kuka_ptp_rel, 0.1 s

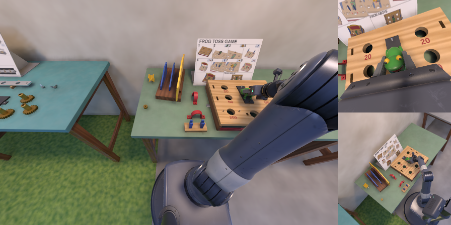R joints 47 26 90 50 42 -78, 505 -312 113, 71 -1 -71, -1 -100 1, 44. Torso joints 304. Base. Head 0 53. Camera 15 152 561, 60 0 -80, 0 -100 0

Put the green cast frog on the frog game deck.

PTP_REL {A1 -0.07, A2 0.26, A3 -0.26, A4 -0.30, A5 0.06, A6 0.38}
GRIP(57.7)
